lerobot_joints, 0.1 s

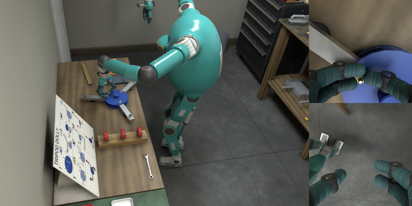R joints 71 97 -41 131 -69 96 -62, 307 -310 210, 0 0 -100, 47 -88 0, 40, tips 0 -29 145, 12 28 146, -12 28 146. L joints 65 79 -63 100 -91 80 -101, 445 370 40, 0 0 -100, -73 -68 0, 1, tips 0 11 130, 12 -2 127, -12 -11 131. Torso joints 482. Base. Camera 46 1694 1187, 6 -75 -66, -99 -13 5
{"right_j1.pos": 70.5, "right_j2.pos": 96.8, "right_j3.pos": -40.9, "right_j4.pos": 131.0, "right_j5.pos": -68.6, "right_j6.pos": 95.6, "right_j7.pos": -62.1, "right_grip.pos": 31, "right_thumb_x.pos": 0.0, "right_thumb_y.pos": -29.0, "right_thumb_z.pos": 145.3, "right_index_x.pos": 11.5, "right_index_y.pos": 27.7, "right_index_z.pos": 146.5, "right_middle_x.pos": -11.5, "right_middle_y.pos": 27.7, "right_middle_z.pos": 146.3, "left_j1.pos": 65.4, "left_j2.pos": 79.5, "left_j3.pos": -63.2, "left_j4.pos": 100.2, "left_j5.pos": -90.6, "left_j6.pos": 80.0, "left_j7.pos": -101.3, "left_grip.pos": 1, "left_thumb_x.pos": 0.0, "left_thumb_y.pos": 11.5, "left_thumb_z.pos": 130.3, "left_index_x.pos": 11.5, "left_index_y.pos": -2.4, "left_index_z.pos": 127.3, "left_middle_x.pos": -11.5, "left_middle_y.pos": -11.2, "left_middle_z.pos": 131.5, "t1.pos": 482.2, "forward.pos": 0.0, "left.pos": 0.0, "turn_left.pos": 0.0}

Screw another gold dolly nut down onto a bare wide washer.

{"right_j1.pos": 70.5, "right_j2.pos": 96.9, "right_j3.pos": -40.8, "right_j4.pos": 131.0, "right_j5.pos": -68.6, "right_j6.pos": 95.6, "right_j7.pos": -62.1, "right_grip.pos": 31, "right_thumb_x.pos": 0.0, "right_thumb_y.pos": -29.1, "right_thumb_z.pos": 145.2, "right_index_x.pos": 11.5, "right_index_y.pos": 27.5, "right_index_z.pos": 146.4, "right_middle_x.pos": -11.5, "right_middle_y.pos": 28.3, "right_middle_z.pos": 146.3, "left_j1.pos": 65.0, "left_j2.pos": 79.4, "left_j3.pos": -62.5, "left_j4.pos": 99.5, "left_j5.pos": -90.7, "left_j6.pos": 80.2, "left_j7.pos": -73.2, "left_grip.pos": 7, "left_thumb_x.pos": 0.0, "left_thumb_y.pos": 15.2, "left_thumb_z.pos": 130.3, "left_index_x.pos": 11.5, "left_index_y.pos": -6.5, "left_index_z.pos": 127.3, "left_middle_x.pos": -11.5, "left_middle_y.pos": -15.0, "left_middle_z.pos": 131.5, "t1.pos": 482.1, "forward.pos": 0.0, "left.pos": 0.0, "turn_left.pos": 0.0}
